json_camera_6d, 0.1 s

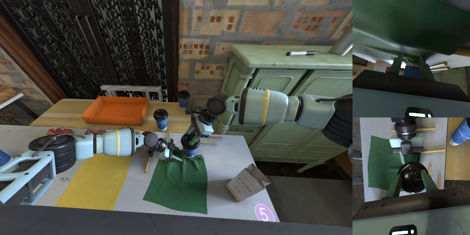R 68 93 558, -42 68 59, -16 -70 69, 52. L 18 211 650, 70 53 47, 6 -71 70, 42. Base. Head 3 45. Camera 628, 0 -71 -71
{"right": {"position": [0.068, 0.093, 0.558], "rotation": [-0.891, -0.201, -0.406, -0.158, -0.701, 0.695], "gripper": 0.052}, "left": {"position": [0.018, 0.211, 0.650], "rotation": [-0.707, 0.468, 0.530, 0.059, -0.708, 0.704], "gripper": 0.042}, "base": [0.000, 0.000, 0.000], "head": [0.054, 0.786]}

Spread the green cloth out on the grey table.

{"right": {"position": [0.068, 0.096, 0.562], "rotation": [-0.893, -0.199, -0.405, -0.158, -0.701, 0.695], "gripper": 0.052}, "left": {"position": [0.018, 0.210, 0.650], "rotation": [-0.707, 0.468, 0.530, 0.059, -0.708, 0.704], "gripper": 0.042}, "base": [0.000, 0.000, 0.000], "head": [0.054, 0.786]}
